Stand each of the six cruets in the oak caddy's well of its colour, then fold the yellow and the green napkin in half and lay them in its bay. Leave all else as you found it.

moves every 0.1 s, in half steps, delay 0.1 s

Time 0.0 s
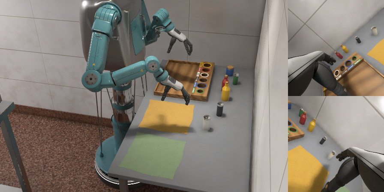C535 R527749596500600500597500476096t515488623i521606624m504606625e433717592 L539733687500600500403500524096t515512623i521394624m504394625e497734743

hold
B500500504
B500501513
B499502525
B498503538
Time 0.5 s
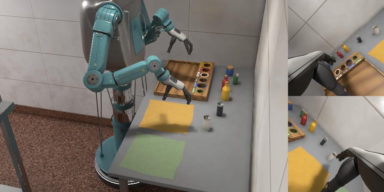C535 R532750601500600500598500481096t515488623i521606624m504606625e437717592 L540733692500600500402500519096t515512623i521394624m504394625e495734745

B498504549
B498505559
B497506566
B497506572
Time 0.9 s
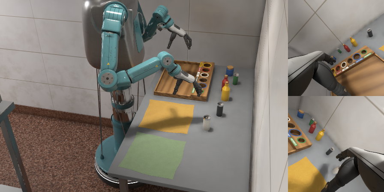C535 R549750619500600500600500500096t515488623i521606624m504606625e456717593 L540733711500600500400500500096t515512623i521394624m504394625e487734753

B497506575
B497506576
B496507575
B497506571
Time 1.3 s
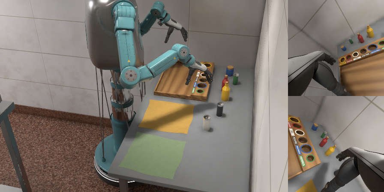C535 R564750643500600500598500520096t515488623i521606624m504606625e480717599 L536733731500600500402500480096t515512623i521394624m504394625e474734763

B497505565
B498505557
B498504548
B499503537
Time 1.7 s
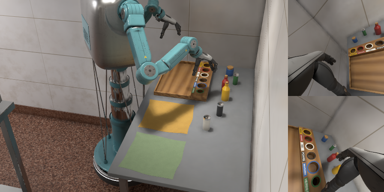C535 R573749667500600500592500538096t515488623i521606624m504606625e498717608 L529733748500600500408500462096t515512623i521394624m504394625e462734767

B499502525
B499501512
hold
hold
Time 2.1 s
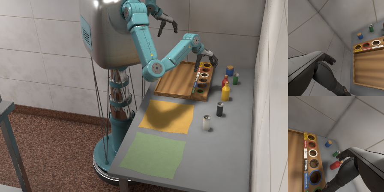C535 R574749672500600500591500541096t515488623i521606624m504606625e502717610 L527733751500600500409500459096t515512623i521394624m504394625e459734768

hold
hold
hold
hold
R512500491500504500500t500504501i500497501m500496500 L497514515e489504527
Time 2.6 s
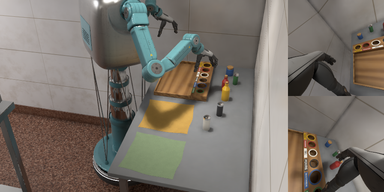C535 R574749671500600500591500541096t515488623i521606624m504606625e502717610 L527733751500600500409500459096t515512623i521394624m504394625e459734768

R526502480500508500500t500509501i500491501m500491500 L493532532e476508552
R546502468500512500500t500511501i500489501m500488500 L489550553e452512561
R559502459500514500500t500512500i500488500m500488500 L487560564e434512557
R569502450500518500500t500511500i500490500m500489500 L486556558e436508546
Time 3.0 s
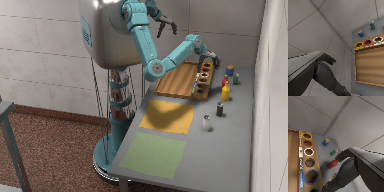C535 R582750665500600500594500534080t515499624i521594626m504595625e505716611 L525742761500600500409500459096t515512623i521394624m504394625e451736779

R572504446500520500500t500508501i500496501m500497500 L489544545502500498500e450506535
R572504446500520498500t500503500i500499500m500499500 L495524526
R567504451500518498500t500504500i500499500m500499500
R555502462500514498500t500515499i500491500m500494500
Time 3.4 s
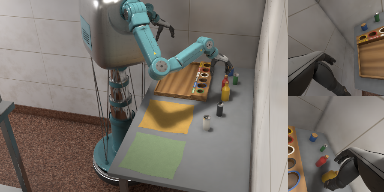C535 R597751654500600500598500521067t515507625i521589626m504590625e511715613 L524748767501600500409501459096t515512623i521394624m504394625e444737784

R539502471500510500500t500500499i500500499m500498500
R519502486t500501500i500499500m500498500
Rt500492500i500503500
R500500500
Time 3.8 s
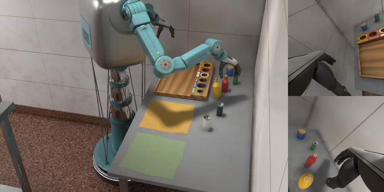C535 R602751651499600501599500516061t515511624i521587626m504587625e514714614 L524748767501600501409501459096t515512623i521394624m504394625e444737784

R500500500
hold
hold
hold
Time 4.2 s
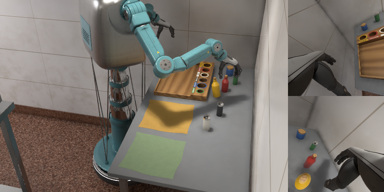C535 R602751651500600500599500517065t515507624i521587626m504587625e514714614 L524748767501600501409501459096t515512623i521394624m504394625e444737784

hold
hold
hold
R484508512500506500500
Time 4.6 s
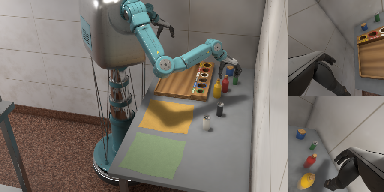C535 R602751651500600500599500517065t515507624i521587626m504587625e514714614 L524748767501600501409501459096t515512623i521394624m504394625e444737784

R468518523498510500500
R454534534498512498500
R451550537500514498500
R465570526500510500500
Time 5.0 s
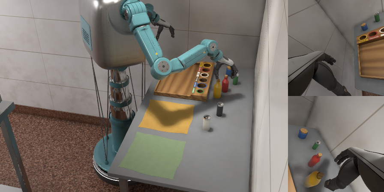C535 R594758657501600500600499508065t515507624i521587626m504587625e508720617 L524748767501600501409501459096t515512623i521394624m504394625e444737784

R486580509
R498572500
R500554500
R500530500
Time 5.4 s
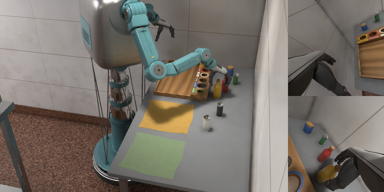C535 R592771658500600500600500506065t515507624i521587626m504587625e504724621 L524748767501600501409501459096t515512623i521394624m504394625e444737784

hold
hold
hold
Rt500506500i500496500m500494500
Rt500512500i500491500m500489500
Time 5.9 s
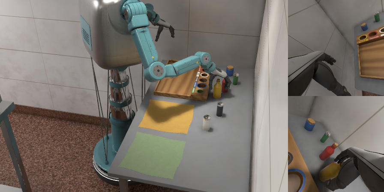C535 R592774658500600499600500506065t515507624i521587626m504586625e504724621 L524748767501600501409501459096t515512623i521394624m504394625e444737784

Rt500513500i500490500m500488500
Rt500511500i500489500m500488500
Rt500501500i500488500m500489500
Rt500499500i500498500m500500499
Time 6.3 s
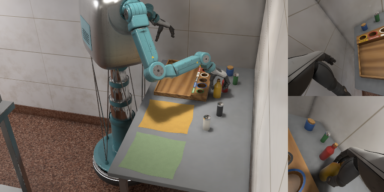C535 R592773658500600499600500506038t515519625i521574626m504571626e504724621 L524748767501600501409501459096t515512623i521394624m504394625e444737784

Rt501508499i500497499m500501499
Rt501521495i500493497m500499498
Rt502525494i499487496m500494498
Rt501514497i499490498m500496499
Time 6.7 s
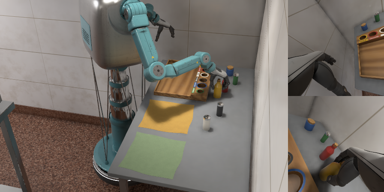C535 R592774658500600499600500506036t515522624i521574625m504572625e504724621 L524748767501600501409501459096t515512623i521394624m504394625e444737784

R500490500t501515497i499485497m500492498
R500470500
R500444508500498500500i500486497
R499422525
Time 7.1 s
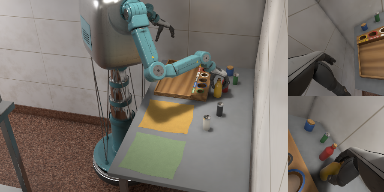C535 R592770658500600499600500507035t515521624i521572625m504571624e505723620 L524748767501600501409501459096t515512623i521394624m504394625e444737784

R498422549500496500500t501520495i500486497
R498442578t502523494i499485496m501493498
R496468597500496500500t502525493i499483496m501492498
R496486607
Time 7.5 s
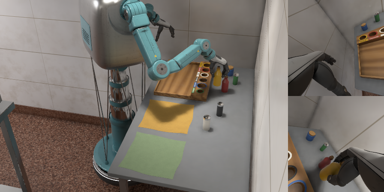C535 R591756673500600499600500509035t515521624i521572625m504571625e512724626 L524748767501600501409501459096t515512623i521394624m504394625e444737784

R495496610502496500500
R495498610
R494498608502496500500
R495498610
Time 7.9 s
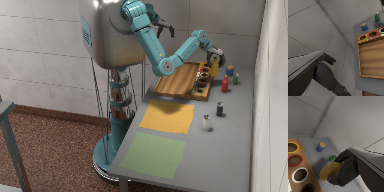C535 R590755696500600500599500512035t515521624i522572625m504571625e517728642 L524748767501600501409501459096t515512623i521394624m504394625e444737784

R495498610500496500500
R493498610
R494502608500496500500
R494510604502496500500e524486566
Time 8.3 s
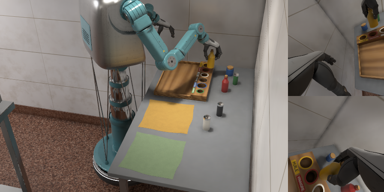C535 R589756719500600500599500514035t515521624i522572625m504571625e521728660 L524748767501600501409501459096t515512623i521394624m504394625e444737784

R496520585e524482544
R497532554502498500500e517486523
R498530527e508494509
hold
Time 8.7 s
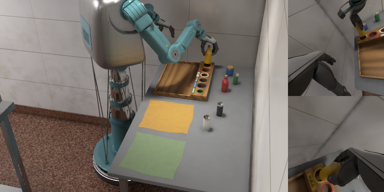C535 R588761731500600500599500515035t515521624i522572625m504571625e525725667 L524748767501600501409501459096t515512623i521394624m504394625e444737784

R500502502
L500500500
hold
hold
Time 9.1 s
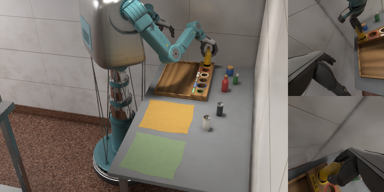C535 R588762732500600501599500516035t515521624i522572625m504571625e525726667 L524748767501600501409501459096t515512623i521394624m504394625e444737784

R500500498498500498500
R497504497497500497500
R497508497497500495500
R498510498
R500510500
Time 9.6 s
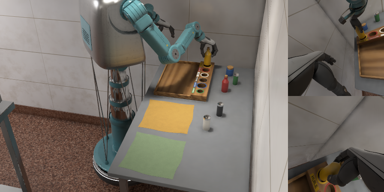C535 R588763731503600499599497516035t515521624i522572625m504571625e524726666 L524748767501600501409501459096t515512623i521394624m504394625e444737784

R500510500
R500510500
R500510500
R500510500
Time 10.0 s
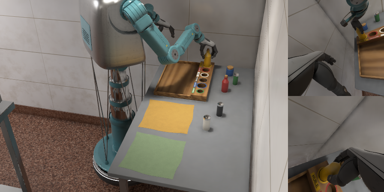C535 R588765731503600499599497516035t515521624i522572625m504571625e523727666 L524748767501600501409501459096t515512623i521394624m504394625e444737784

R500510500
R500510500
R500510500
R500510500t503524493m500491497
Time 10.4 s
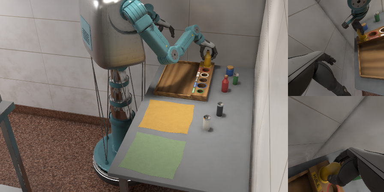C535 R588768731503600499599497516035t515521624i522572625m504571625e523727666 L524748767501600501409501459096t515512623i521394624m504394625e444737784

R500510500
R500510500
R498510500
R498510500
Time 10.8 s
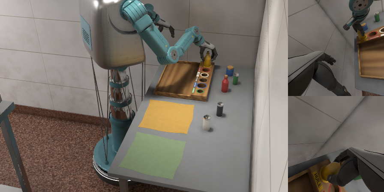C535 R588770731503600499599497516035t516521624i522572625m504570625e522727666 L524748767501600501409501459096t515512623i521394624m504394625e444737784

R500508500
R500506500
hold
hold
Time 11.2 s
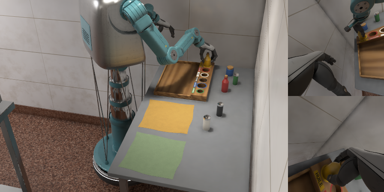C535 R588772731503600499599497516035t516522624i522572625m504570625e522727667 L524748767501600501409501459096t515512623i521394624m504394625e444737784

R500502500500502500500t502518496i499487497m501493498
Rt500506499i500495499m500498499
R500500498500502500500t500499500i500501500m500501500
R500498498t500499500
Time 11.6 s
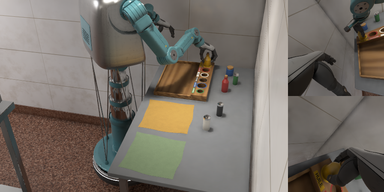C535 R588772731503600499599497514037t516520624i522573625m504571625e522727667 L524748767501600501409501459096t515512623i521394624m504394625e444737784

R500480500t500499500i500502500m500502500e515492493
R500456500t500498500i500502500m500502500e523486491
R507426496500500502500t500495500i500506500m500506500
R517410492500502502500t500490500i500510500m500511500
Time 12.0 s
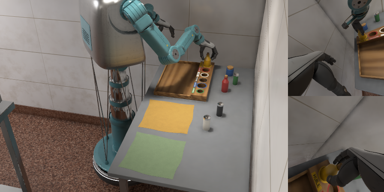C535 R589761731502600499599498514045t516516624i522578626m504576625e525725665 L524748767501600501409501459096t515512623i521394624m504394625e444736784

R541416483500504502500t499487500i499512500m500514500
R567434469500504502500
R589460458500506502500
R599486454500506502500t500498500
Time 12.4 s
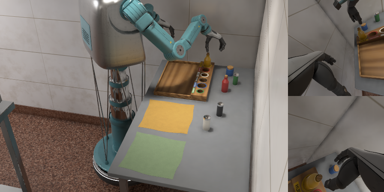C535 R601749725501600499599499511067t515506624i521588626m504588625e534719666 L524748767501600501409501459096t515512623i521394624m504394625e444736784

R601508454500504502500
R593520458500504502500
R565532470
R535540482502502500500
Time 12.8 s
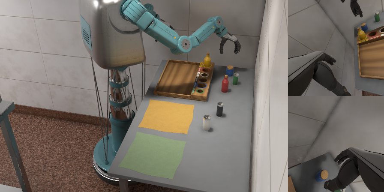C535 R620754717499600500600501508068t515505624i521588626m504588625e540711667 L524748767501600501409501459096t515512623i521394624m504394625e444736784

R513530493
R503512497500502498500
R500502500
hold
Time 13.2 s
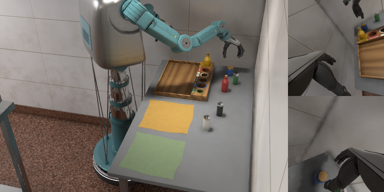C535 R621756716500600500600500507068t515505624i521588626m504588625e540711668 L524748767501600501409501459096t515512623i521394624m504394625e444736784

hold
hold
R500514500
R500530500
R500550500
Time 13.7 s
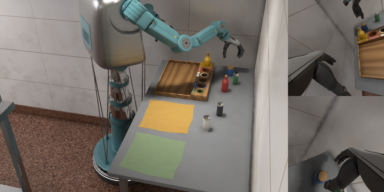C535 R621759716500600500600500507068t515505624i521588626m504588625e540712668 L524748767501600501409501459096t515512623i521394624m504394625e444736784

R500562500
R500568500
R500564500
R500552500
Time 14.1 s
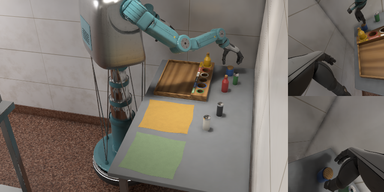C535 R621773716499600500600501507068t515505624i521588626m504588625e538713672 L524748767501600501409501459096t515512623i521394624m504394625e444737784

R500536500
R500518500
hold
hold
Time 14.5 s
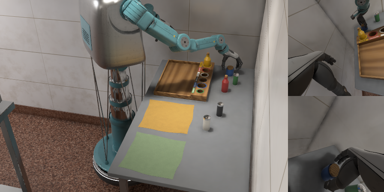C535 R621777716500600500600500507068t515505624i521588626m504588625e538712674 L524748767501600501409501459096t515512623i521394624m504394625e444736784

R500500500
hold
Rt500506500i500495500m500494501
Rt500512500i500490500m500489501
Rt500512500i500489500m500488500
Rt500511500i500489500m500488500
